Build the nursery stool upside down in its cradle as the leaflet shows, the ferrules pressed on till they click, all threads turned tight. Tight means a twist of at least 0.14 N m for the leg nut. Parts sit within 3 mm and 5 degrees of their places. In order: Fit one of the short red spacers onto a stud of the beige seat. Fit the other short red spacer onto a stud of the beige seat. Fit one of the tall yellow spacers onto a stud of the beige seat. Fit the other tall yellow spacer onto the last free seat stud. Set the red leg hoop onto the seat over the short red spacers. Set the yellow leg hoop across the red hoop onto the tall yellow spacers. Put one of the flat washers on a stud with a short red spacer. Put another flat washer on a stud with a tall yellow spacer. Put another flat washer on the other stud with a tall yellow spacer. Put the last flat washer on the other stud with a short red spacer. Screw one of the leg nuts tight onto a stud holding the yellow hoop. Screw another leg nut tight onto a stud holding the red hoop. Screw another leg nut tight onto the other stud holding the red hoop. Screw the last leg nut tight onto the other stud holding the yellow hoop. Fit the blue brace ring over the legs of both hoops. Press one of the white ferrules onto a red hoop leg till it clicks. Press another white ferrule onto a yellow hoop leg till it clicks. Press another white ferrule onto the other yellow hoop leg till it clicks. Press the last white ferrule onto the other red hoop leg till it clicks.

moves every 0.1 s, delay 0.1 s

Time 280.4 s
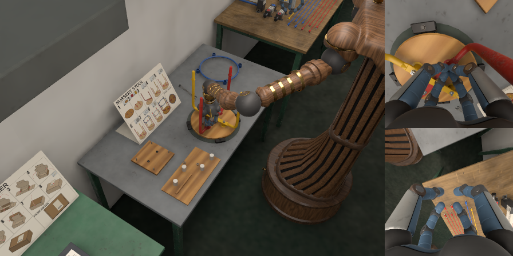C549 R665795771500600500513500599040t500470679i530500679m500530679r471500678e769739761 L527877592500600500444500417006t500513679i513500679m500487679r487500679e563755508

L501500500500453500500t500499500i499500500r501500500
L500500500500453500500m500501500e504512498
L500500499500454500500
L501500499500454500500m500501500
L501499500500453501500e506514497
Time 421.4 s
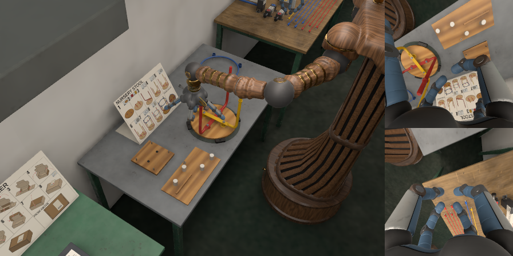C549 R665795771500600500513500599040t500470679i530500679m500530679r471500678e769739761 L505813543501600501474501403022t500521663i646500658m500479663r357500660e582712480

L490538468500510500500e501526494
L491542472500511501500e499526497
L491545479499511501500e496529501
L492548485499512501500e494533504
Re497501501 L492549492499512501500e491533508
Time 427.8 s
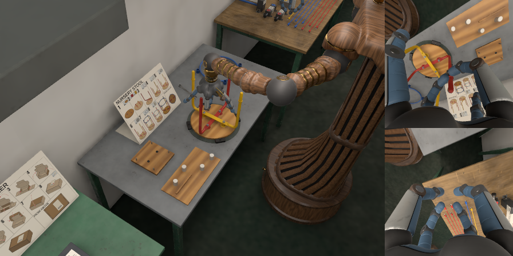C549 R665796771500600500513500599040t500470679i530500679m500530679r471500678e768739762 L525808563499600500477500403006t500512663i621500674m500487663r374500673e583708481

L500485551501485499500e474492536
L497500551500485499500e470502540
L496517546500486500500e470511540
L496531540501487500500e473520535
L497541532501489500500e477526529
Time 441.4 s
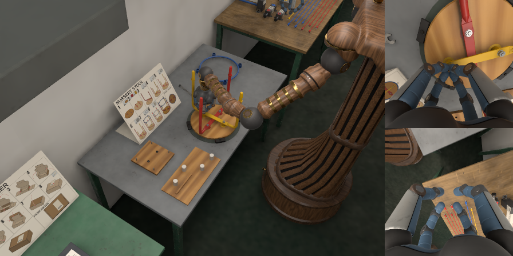C549 R665796771500600500513500599040t500470679i530500679m500530679r471500678e769738761 L522874616500600500600500499005t500512679i513500680m500487679r486500679e574796526

L501500499500450500500
L500500500499449500500e511519512
L501501500499452500500
L501503499500471501500
L500506498500494501500
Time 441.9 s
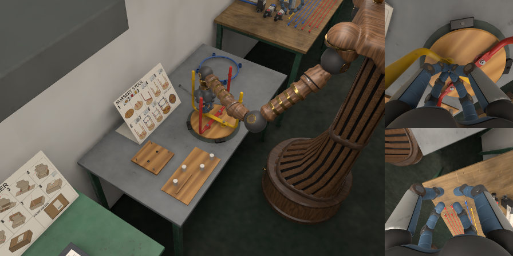C549 R665796771500600500513500599040t500470679i530500679m500530679r471500678e769739761 L522874617501600500559500581005t500512679i513500680m500487679r486500679e581807531

L500504498500521501500e492490497
L500503499500542500500i498500499m500501500r502499499e486481493
L500503499500551500500i497500498m501502500r504499499
L500502499500553500500i496501498r505498499e485479494
L500502498500552500500i495501497m502503499r507498498
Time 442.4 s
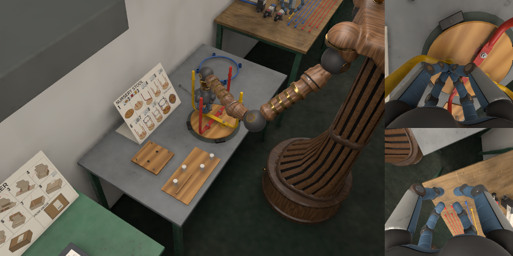C549 R666796771500600500513500599040t500470679i530500679m500530679r471500678e769739762 L522875617499600500588501548006t500513679i513500679m500487679r486501679e578803528

L500503498500551499500i494501497m502504499r507497497e487479496
L500503499500550499500t500498500i493500497m501504498r507496496
L500503499501550499500e488481498
L501503499501550499500
L500503499500550500500e489481500
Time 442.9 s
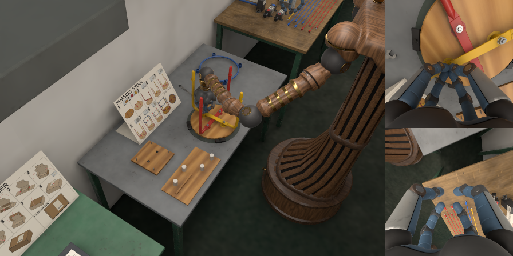C549 R666796771500600500513500599040t500470679i530500679m500530679r471500678e769739762 L522875616500600500590500456005t500513680i513501679m501488680r488499679e571791525

L500503499500550500500t500500499i500499500m498500499r499503500
L500503499500550500500t500499498i499499499r498504500
L500503499500550499500t500499497e491483502
L500503498500550499500t500498497i498499498m500501500
L500502498500548500500t500497497i497500498m501502499r501500499e491484504
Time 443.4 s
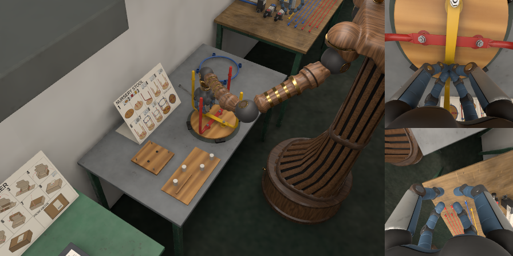C549 R666796771500600500513500599040t500470679i530500679m500530679r471500678e769739762 L522875617500600500516500401007t500513679i513499679m499487679r486502679e566781524

L500502499501533500500t500496499i496502498m502503499r503498499
hold
L500501498500503500500
Lt500501503i498502500m500501500r502499500
L501502499500502500500t500502503i496503500m500502499
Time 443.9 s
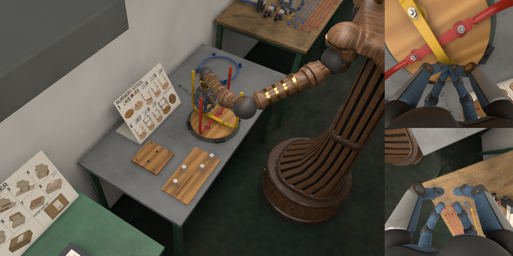C549 R666796771500600500513500599040t500470679i530500679m500530679r471500678e769739762 L522875616500600500469500405005t500511678i514499679m500487679r487500679e563776525

L501502499500517500500t500502503i495504500r503499499
L501503499500537500500i493504499m500504498r504499498e494489505
L500503499500547500500t500500499i493503497m501505497r505498498
L500503499500549500500t500497496i492501495r506498497
L500502498501548500500e494488505
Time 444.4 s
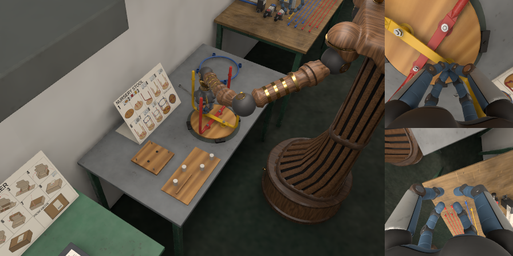C549 R666796771500600500513500599040t500470679i530500679m500530679r471500678e769739761 L522875617500600500430500429008t500515682i514503681m500487679r487500680e561772525

L500502498501548500500i499496498m500500501r501500499
L500502499500548500500t500496498i500494498
L501502499500548500500t500497499i500493498m500501500r501500498e495490506
L501502498500548500500t500497500i497495496m501503499r502500498
L500502498500547500500t500497500i494498496m503505497r503500498e493484509
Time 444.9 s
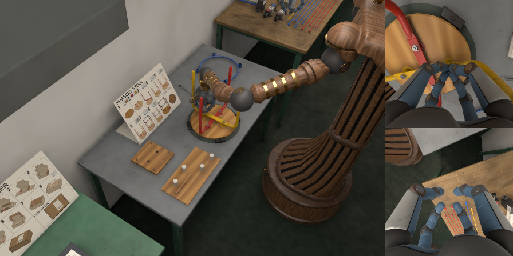C549 R665796771500600500513500599040t500470679i530500679m500530679r471500678e769739761 L522875617500600500401500512007t500513679i515497679m499486680r487500679e559766527

L501502498500547500500t500497500i493504497m505507496r502500500e492482511
L500500498500539500500e493481510
L500497498500520500500
L500497498500496500500t500500498i502503503m500502499r501500500e502506498
L501497498500473499500i502501502e507522493
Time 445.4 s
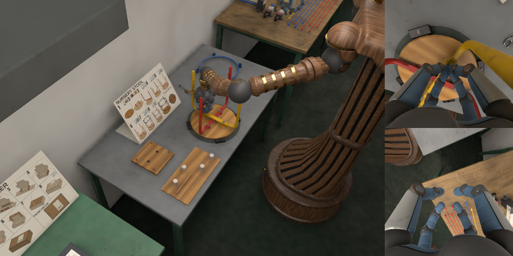C549 R665796771500600500513500599040t500470679i530500679m500530679r471500678e769738761 L522874617500600499433500574005t500512680i510499677m501487679r487500679e556756530

L501498498500458500500t500500499m500501500
L500499499500454500500e504513499
L500500499500453500500
L501500499500453500500e503511500
L501500500500454501500
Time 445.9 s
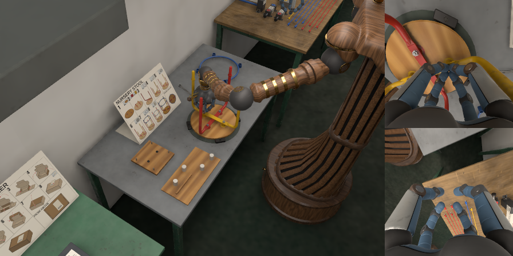C549 R665796771500600500513500599040t500470679i530500679m500530679r471500678e769738761 L522874616501600500400501509007t500513679i513500679m500487680r487500680e559765526

L500500499500454501500
L501499499500453500500e504512501
L501500499500453500500
L500500499500453500500
L501500499500453500500e505514501
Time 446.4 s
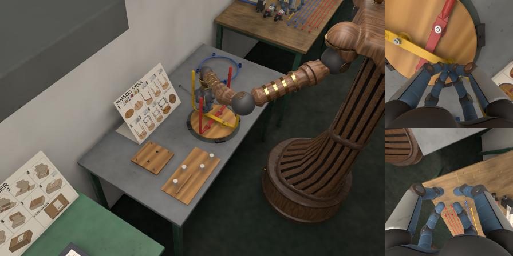C549 R665796771500600500513500599040t500470679i530500679m500530679r471500678e769738761 L522874616500600500431500427007t500513679i513500679m500487680r487500680e561771525

L500499499500453500500
L500500500500452500500
L501500500500452500500e506515502
L501500499500452500500
L500499499500451500500
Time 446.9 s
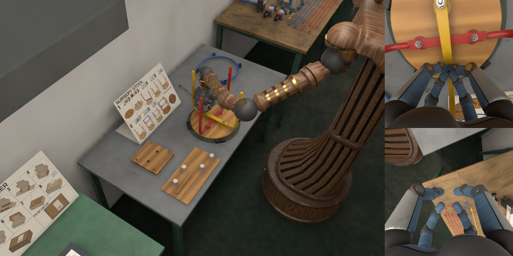C549 R665796771500600500513500599040t500470679i530500679m500530679r471500678e769739761 L522874616500600500517500401007t500513679i513500679m500487680r487500679e565780524

L501500499500451500500e507516504
L501500499500451500500
L500499499500451500500
L501500499500452500500e509518506
L501500499499452501500
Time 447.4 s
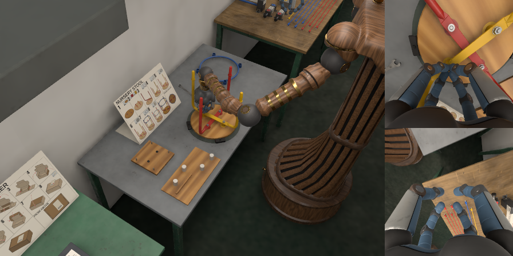C549 R665796771500600500513500599040t500470679i530500679m500530679r471500678e769738761 L522874616500600501594500465007t500513679i513500679m500487680r487500679e572792524

L501500499499451501500
L501500500500450500500e510519508
L500500500500450500500
L500499499500449501500e512519510
L501500499500449501500
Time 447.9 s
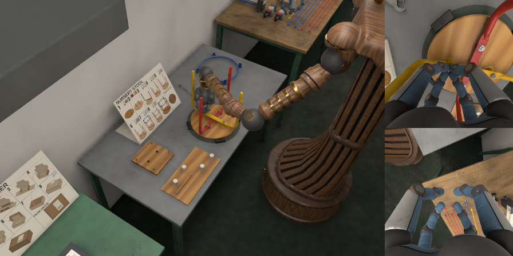C549 R665796771500600500513500599040t500470679i530500679m500530679r471500678e769739761 L522874616500600500587500548007t500513679i513500679m500487680r487500679e577801527

L500502499500465500500
L501506499500487500500
L500505499500513501500e494494499
L500503499500537501500t500498500m499501499r501500499e487483494
L500503499500550500500t500497499i499500500m499502498r502500498
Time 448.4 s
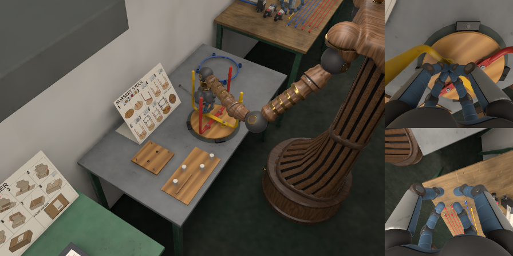C549 R666796771500600500513500599040t500470679i530500679m500530679r471500678e769739761 L522875616500600500559500580007t500513679i513500679m500487680r487500680e581806530

L500503499500553500500t500496499i498500499m499503498r503500498e485479494
L500502499500552500500t500496498i497501499m500504498r505499498
L500502498500551500500t500495497i496501499m501504498r506499497e487480496
L500502498500550499500t500495496i496502499m502505498r507498497
L500502498500550499500t500495496i496502498m502505498r508498497e488480498
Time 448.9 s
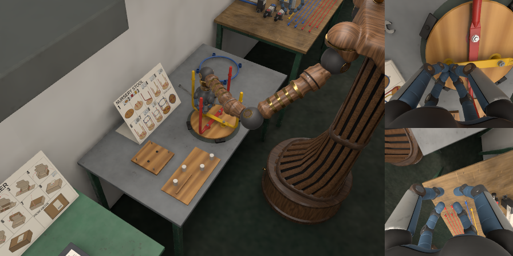C549 R666796771500600500513500599040t500470679i530500679m500530679r471500678e769739762 L522875617499600500600501498006t500512679i513499679m499487679r487500679e573795526

L500503499501550499500
L500503499501550499500e489481500
L501503498500550500500t500504503i499500499m499500500r498500501
L501503498500550500500t500507505i498500498r497500501
L501503498500550500500t500510507i497501498m499500500r496501501e491483502
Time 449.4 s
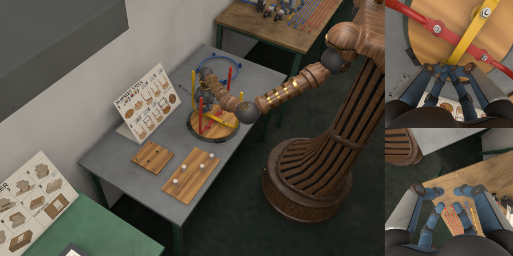C549 R666796771500600500513500599040t500470679i530500679m500530679r471500678e769739762 L522875617500600500556500417002t500510677i513500680m501488679r489500679e567784524

L500504498500550500500t500512508i498501499r499501500
L500505498500550499500t500513507r501501499
L500503498500549499500t500503501i499500500r502500499e492485504
L500501498500548500500t500494496r505499498
L500501498500548500500t500491495i497501499m501502499r507498498
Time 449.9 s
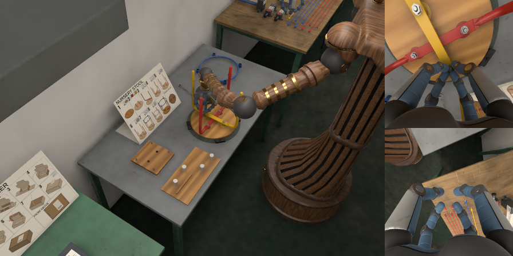C549 R665796771500600500513500599040t500470679i530500679m500530679r471500678e769739762 L522876617500600500458500409015t500521684i514499679m500487679r485501680e562774525

L500501497501548500500t500493496i495502498m501503498r508497497e494486504
L500501497501548500500t500494496i493504498m502504498r509497496
L500501498500548500500t500491494i491505497m501506497r510497495
L500501498500547500500e494489507
L500502498500547500500
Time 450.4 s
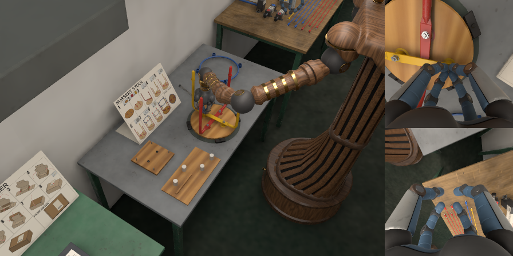C549 R666796771500600500513500599040t500470679i530500679m500530679r471500678e769738761 L522875617500600500405500469008t500513679i514499681m501486680r487498680e560768526

L500503498500548500500t500502502i498501497m498502499r500503499
L500503498500548500500t500505504i499500498m497503499r499507499e494485508
L500503498500547500500t500507505i500500498m496504498r499509498e493482509
L500502498500544500500t500507505i497501497m496505498r500509498e493482510
L500498499501528500500t500503502i495501497m499506497r502504498
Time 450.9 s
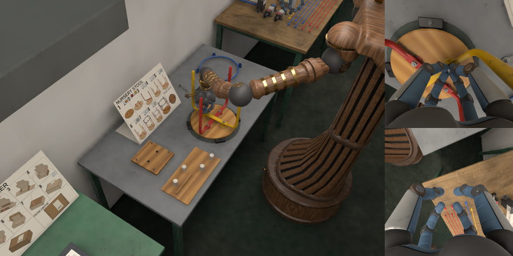C549 R666796771500600500513500599040t500470679i530500679m500530679r471500678e769738761 L522876616500600499417501556009t500515681i514500679m499487679r486503679e557760529

L500494499501507500500t500497498i494502497m502506497r504497499
L500495499500481500500e504513496
L500497499500462500500t500495497i501499502m503498501r501494501e507521493
L501500498500455500500
L501500498500453500500t500497498
